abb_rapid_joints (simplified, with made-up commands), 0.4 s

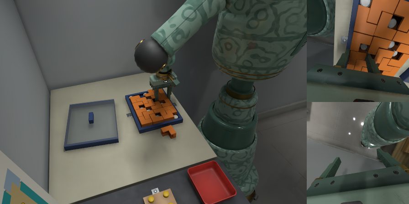R joints -2 60 -54 119 68 -86 80, 130 -282 784, -26 4 -96, 3 100 3, 110. L joints 31 56 -81 113 61 -79 57, 258 257 787, 0 0 -100, 52 85 0, 48. Torso joints 425. Base. Camera -202 898 1410, 48 -60 -64, -78 -63 0
T_ROB_R: MoveAbsJ [-1.6,59.6,-54.4,119.3,67.8,-86.4,80.1], v10, fine, tool0;
T_ROB_R: g_MoveTo 110.0;
T_ROB_L: MoveAbsJ [31.0,55.7,-81.0,113.4,60.7,-78.5,56.8], v10, fine, tool0;
T_ROB_L: g_MoveTo 47.5;
Set_torso [424.9];
Set_base [0.0,0.0,0.0];

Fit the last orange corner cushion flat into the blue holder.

T_ROB_L: MoveAbsJ [31.4,56.3,-80.8,114.7,61.4,-79.5,57.5], v20, fine, tool0;
T_ROB_L: g_MoveTo 60.0;
Set_base [-0.1,0.0,0.0];
